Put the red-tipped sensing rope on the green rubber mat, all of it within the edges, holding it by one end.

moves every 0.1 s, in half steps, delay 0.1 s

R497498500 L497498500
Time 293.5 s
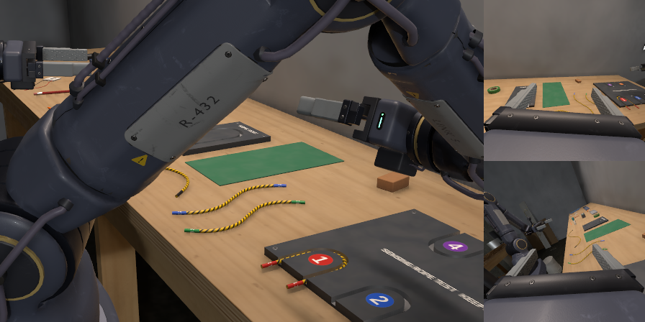C519 R529550441442507581576539552110e514498355 L438547522597507525525503403110e388472475

R494500499497502497500
R493504501494508492500
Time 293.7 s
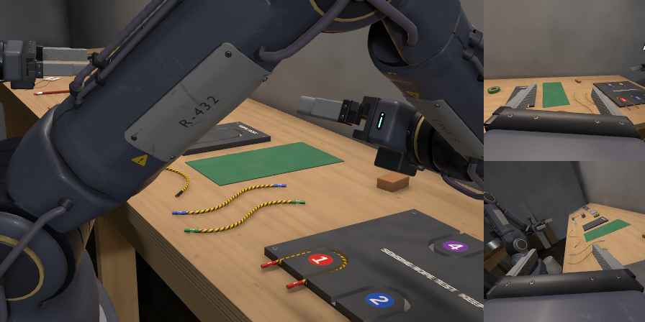C519 R529550441442508581577539551110e513498355 L438547522597507525525503403110e388472475

R488510502487514487500
R483514504482518484495
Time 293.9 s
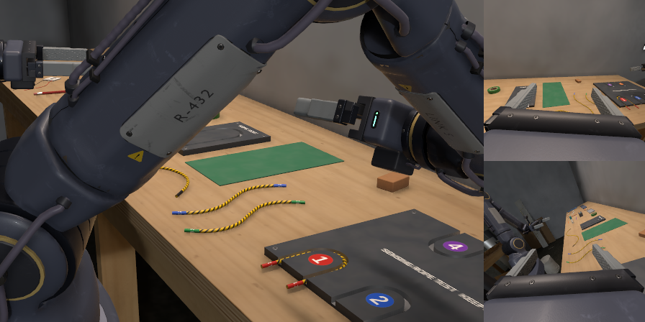C519 R528551441447513583581538546110e510495354 L438547522597507525525503403110e388472475

R480518504476522481500 L499500498
R480520504475524479496
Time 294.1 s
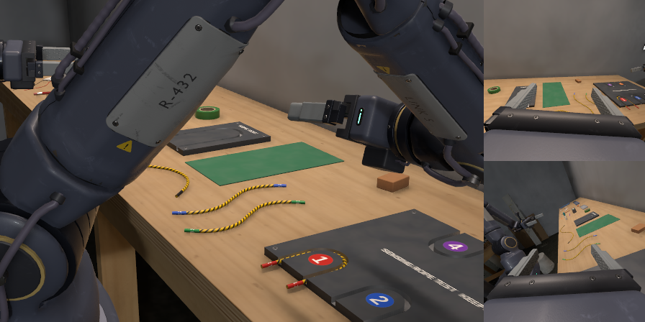C519 R526553442454523586586535537105e505490354 L438547522596507525525503403110e388472475

R480520504476524481500
R480520504476524484494
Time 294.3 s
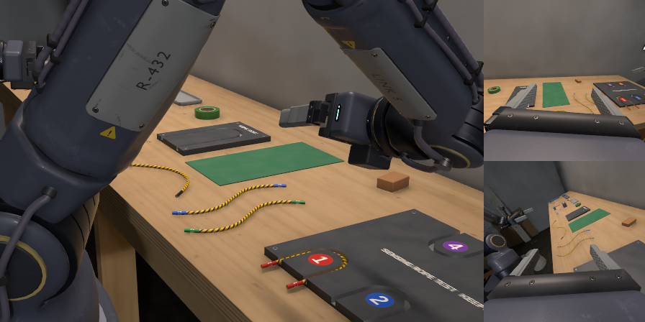C519 R525554442461531587590533529101e501488354 L438547522596507525525503403110e388472475

R478522502474526485500
R478522502476526486491
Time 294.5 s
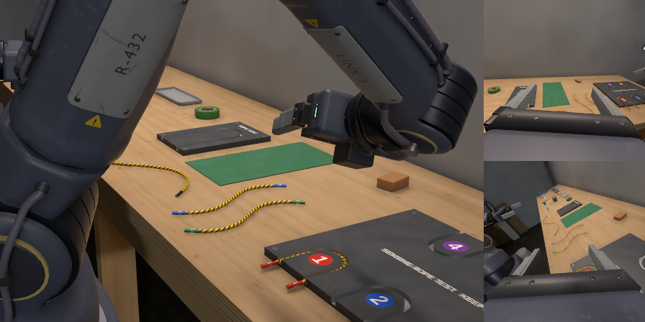C519 R523557442471540587594530518095e495484354 L438547522596507525525503403110e388472475

R476522502474528488500
R476524502475528489491
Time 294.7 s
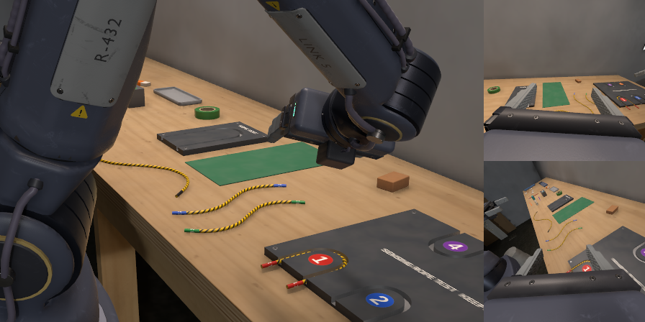C519 R521559443481549585596526506086e489480353 L438547522596507525525503403110e388472475

R476524502477530491500
R474528501478532492488
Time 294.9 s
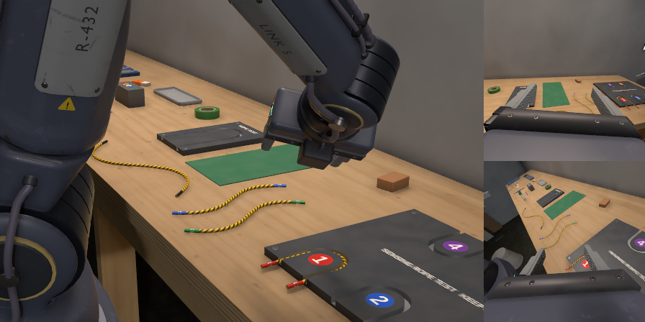C519 R518562443491557582597523495077e483478353 L438547522596507525525503403110e388472475

R473528502479532494500
R473530502481534493489
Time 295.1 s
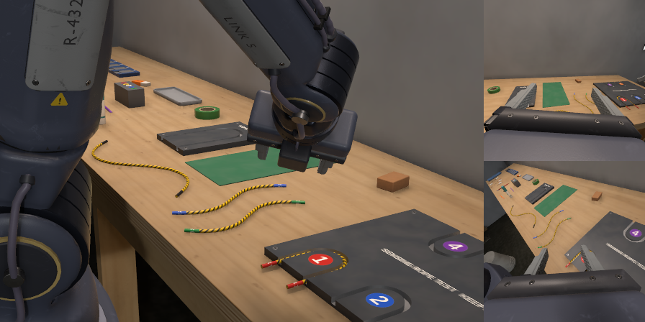C519 R515566443505564576596519478065e476476353 L438547522596507525525503403110e388472475

R474532501485534494500
R472536500486536496489
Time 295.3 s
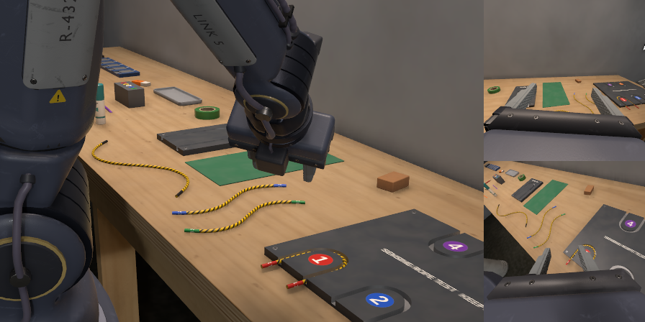C519 R512569444515568572593515466054e474475352 L438547522596507525525503403110e388472475

R474538501489538496500
R476538502491538495492
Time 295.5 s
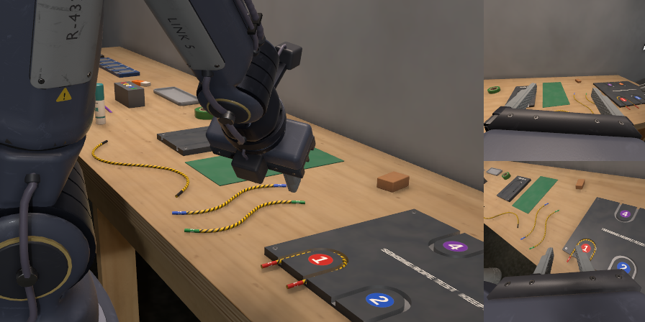C519 R510572444522570567589513457043e475475353 L438547522596507525525503403110e388472475

R480542501492538494500
R481544503496538493496
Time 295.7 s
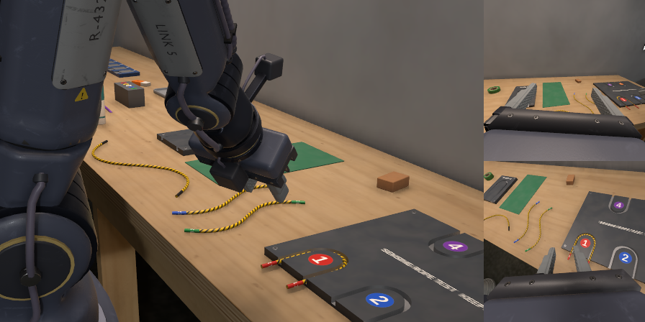C519 R507577444535572560581509442035e482477357 L438547522596507525525503403110e388472475

R488544502498538491500
R493544501499538490500
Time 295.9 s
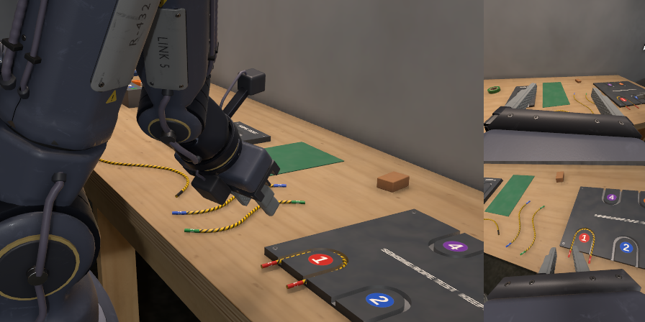C519 R506582444544571554573507432031e492479364 L438547522596507525525503403110e388472475

R497544500499538490500
R500544500500538487500
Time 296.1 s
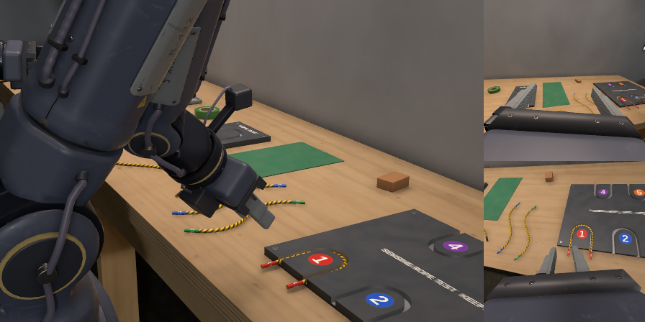C519 R505586445553570548563505423031e501484376 L438547522596507525525503403110e388472475

R504540499498534488500
R506530498499524490500
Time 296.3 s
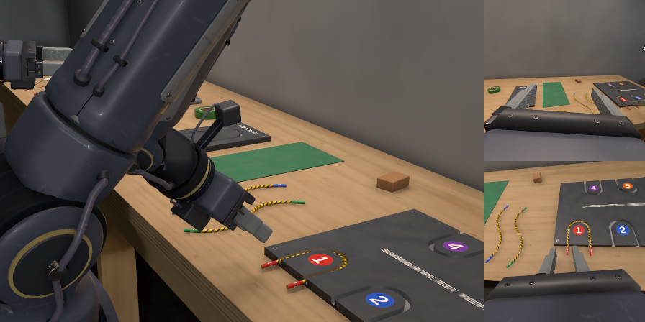C519 R506591445561568540554502416031e506489390 L438547522596507525525503403110e388472475

R505518496499516493500
R502506496
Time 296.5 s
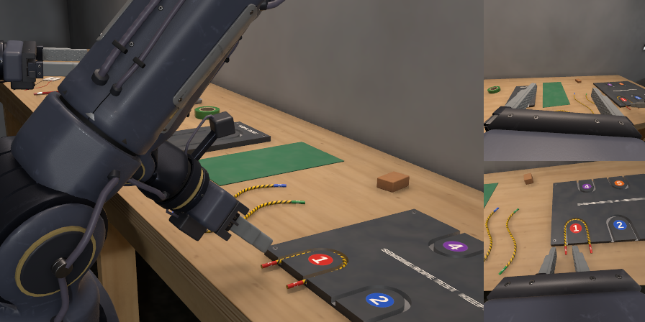C519 R506593445565567537549501413031e507491394 L438547522596507525525503403110e388472475

hold
hold
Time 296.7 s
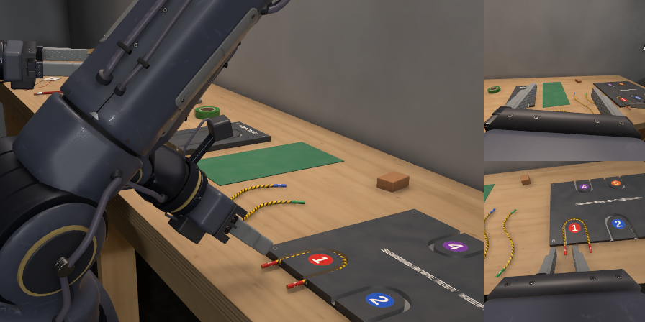C519 R506593444566566536547500412031e508493397 L438547522596507525525503403110e388472475

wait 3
R497498497
hold
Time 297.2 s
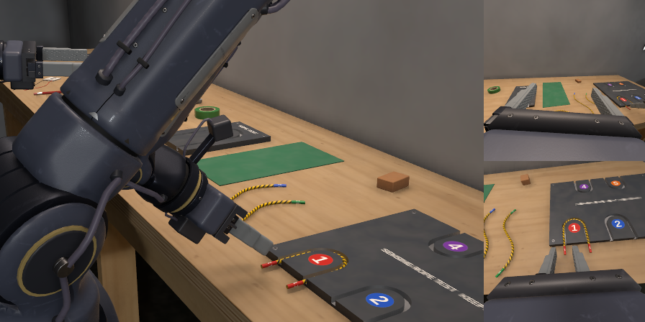C519 R506593444566566536548500412031e508493397 L438547522596507525525503403110e388472475

hold
hold
R503502500
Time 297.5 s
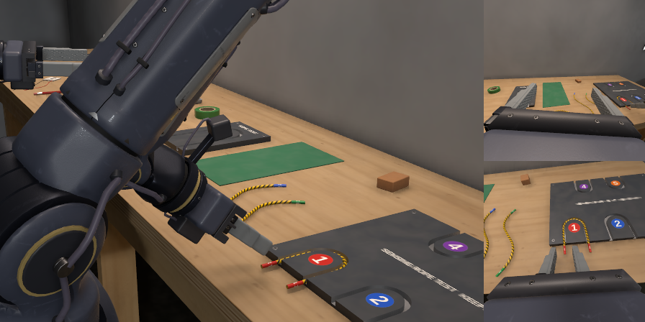C519 R506593444566566536548500412031e508493397 L438547522597507525525503403110e388472475

R507506502500500500496
R514516504
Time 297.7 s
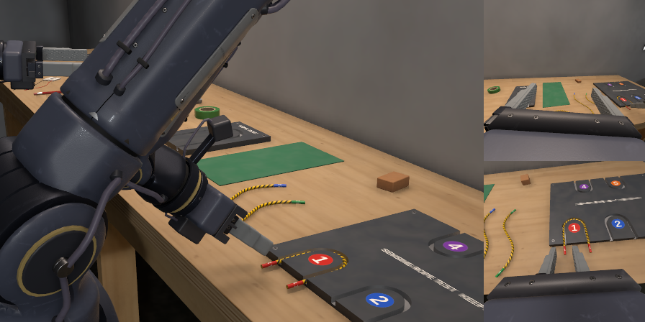C519 R507593445566566536548500412031e508493397 L438547522597507525525503403110e388472475

R518524506500500500492
R521530509e529534512
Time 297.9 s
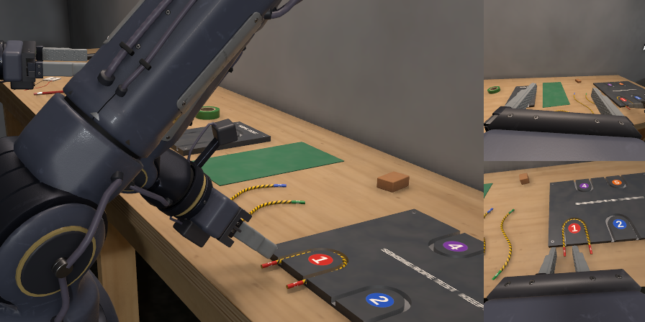C519 R509596445566566535548500412025e510496398 L438547522597507525525503403110e388472475

R518530509500498500497e529534512
R511524504
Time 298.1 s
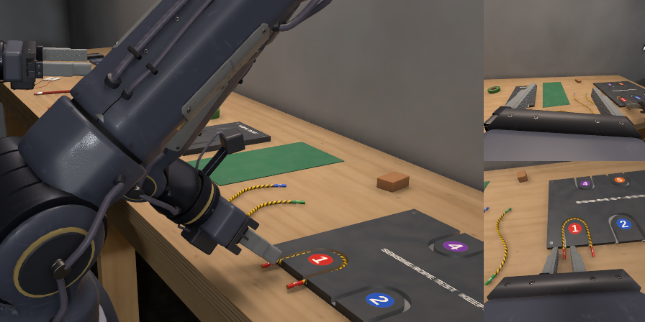C519 R510599446566566535548500412022e512497399 L438547522596507525525503403110e388472475

R506514501
R500506500
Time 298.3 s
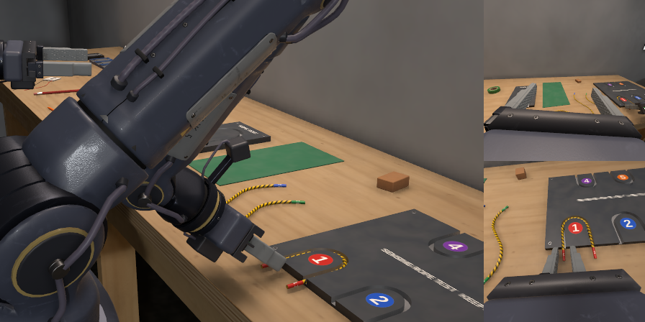C519 R511601447566566536548500412022e515501401 L438547522596507525525503403110e388472475

hold
hold
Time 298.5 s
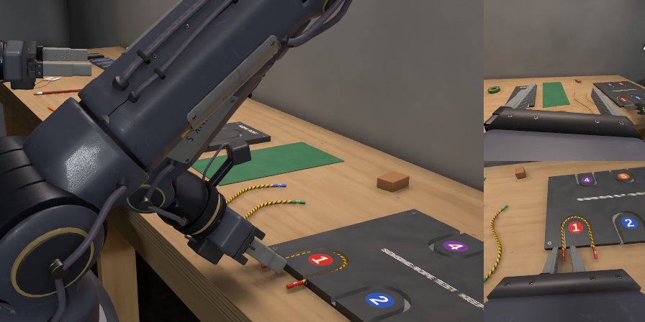C519 R512601447566566536548500412022e515501401 L438547522596507525525503403110e388472475

R499500498500500500478
hold
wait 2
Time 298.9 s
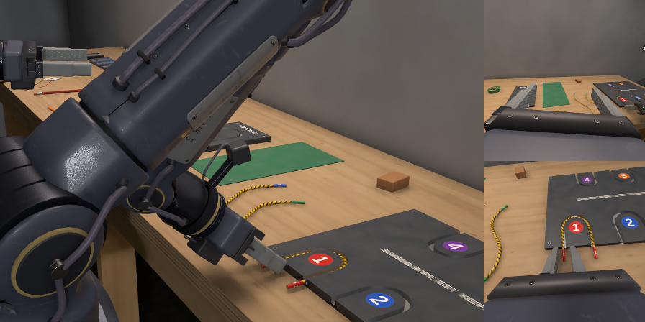C519 R511602447566566536548500412020e515501401 L438547522596507525525503403110e388472475

hold
hold
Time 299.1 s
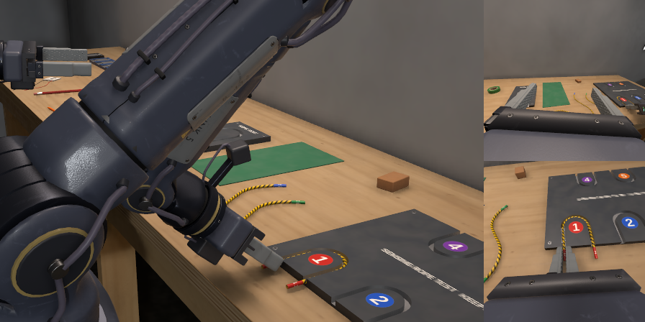C519 R511602447566566536548500412004e515501401 L438547522596507525525503403110e388472475

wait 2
R497490497
R497478497503500500500
